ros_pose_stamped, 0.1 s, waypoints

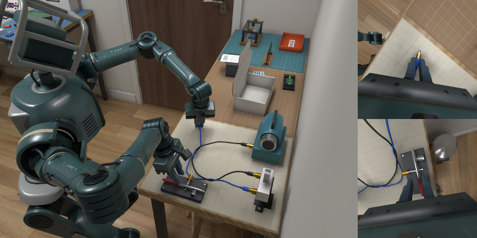R 394 -208 921, 27 -6 -96, -50 -86 -8, 23. L 517 79 878, 3 27 -96, 100 -9 0, 11. Base. Camera 341 -828 1684, 8 76 -64, 99 -14 -4
right_pose: {position: {x: 0.3938, y: -0.2082, z: 0.9215}, orientation: {x: -0.955, y: 0.262, z: -0.138, w: 0.006}}
right_gripper: {position: 0.0234}
left_pose: {position: {x: 0.5169, y: 0.0792, z: 0.8782}, orientation: {x: -0.730, y: -0.669, z: -0.100, w: 0.091}}
left_gripper: {position: 0.0114}
base: {forward: 0.0000, left: 0.0000, turn_left: 0.000}

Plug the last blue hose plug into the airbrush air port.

right_pose: {position: {x: 0.3980, y: -0.2113, z: 0.8975}, orientation: {x: -0.955, y: 0.262, z: -0.138, w: 0.006}}
left_pose: {position: {x: 0.5348, y: 0.1045, z: 0.9210}, orientation: {x: -0.892, y: -0.432, z: -0.121, w: 0.058}}
left_gripper: {position: 0.0004}
